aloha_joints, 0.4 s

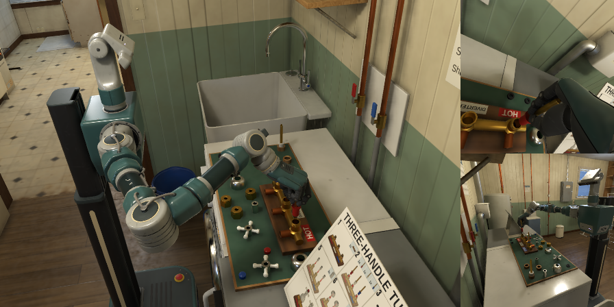R joints 91 75 -79 114 -122 78 -120, 546 -332 168, 9 -3 -100, 94 -34 9, 0, tips 16 40 124, 24 51 125, 6 57 125, -10 43 56, -22 42 51. Torso joints 641. Base. Camera 296 -1163 903, 8 83 -55, 99 -13 -6
[1.582, 1.300, -1.384, 1.990, -2.127, 1.368, -2.086, 0.00, 0.016, 0.040, 0.124, 0.024, 0.051, 0.125, 0.006, 0.057, 0.125, -0.010, 0.043, 0.056, -0.022, 0.042, 0.051, 0.641, 0.000, 0.000, 0.000]

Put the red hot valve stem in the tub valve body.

[1.514, 1.319, -1.413, 2.019, -2.208, 1.293, -2.024, 0.00, 0.016, 0.052, 0.119, 0.022, 0.047, 0.124, 0.005, 0.047, 0.121, -0.011, 0.043, 0.055, -0.021, 0.041, 0.052, 0.641, 0.000, 0.000, 0.000]
